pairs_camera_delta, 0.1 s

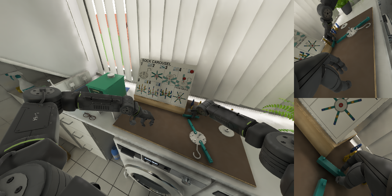R 329 129 707, 0 78 62, 23 -61 76, 3, tips 13 27 104, 13 48 105, 6 37 54, -8 34 49, -18 34 44. L 2 160 590, 1 79 61, -95 21 -25, 25, tips 13 -20 104, 20 -58 105, 5 -58 105, -8 -34 56, -18 -33 50. Base. Head 24 38. Camera 573, 0 -78 -62

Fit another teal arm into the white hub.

R: position x=+0 y=-4 z=-11 rotation rx=-0.1 ry=+0.0 rz=+0.0 grip=-3 thumb thumb_x=+1 thumb_y=+13 thumb_z=-4 index index_x=+2 index_y=-13 index_z=-5 middle middle_x=+0 middle_y=+0 middle_z=-1 ring ring_x=+0 ring_y=+0 ring_z=+0 little little_x=+0 little_y=+0 little_z=+0 | L: position x=+0 y=+0 z=+0 grip=+1 thumb thumb_x=+0 thumb_y=+1 thumb_z=+0 middle middle_x=+0 middle_y=+0 middle_z=+0 ring ring_x=+0 ring_y=+0 ring_z=+0 little little_x=+0 little_y=+0 little_z=+0 | base forward=+0 left=+0 turn_left=+0.0
